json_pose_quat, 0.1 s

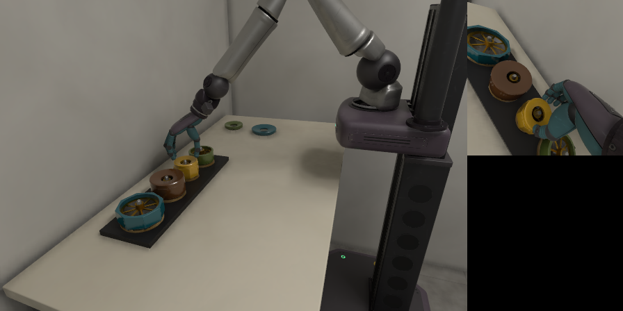R 592 246 94, 0 0 -100, 90 44 0, 56, tips 15 12 125, 21 83 126, 4 82 126, -13 83 122, -28 86 109. Base. Camera 111 988 490, 35 -83 -42, -93 -37 -5
{"arm": {"position": [0.592, 0.246, 0.094], "rotation": [0.001, -0.530, -0.848, -0.001], "gripper": 0.056, "thumb": [0.015, 0.012, 0.125], "index": [0.021, 0.083, 0.126], "middle": [0.004, 0.082, 0.126], "ring": [-0.013, 0.083, 0.122], "little": [-0.028, 0.086, 0.109]}, "base": [0.000, 0.000, 0.000]}

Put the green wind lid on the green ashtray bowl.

{"arm": {"position": [0.595, 0.208, 0.100], "rotation": [0.001, -0.543, -0.840, 0.000], "gripper": 0.096, "thumb": [0.015, -0.009, 0.124], "index": [0.021, 0.104, 0.124], "middle": [0.004, 0.105, 0.125], "ring": [-0.013, 0.101, 0.122], "little": [-0.028, 0.103, 0.102]}}
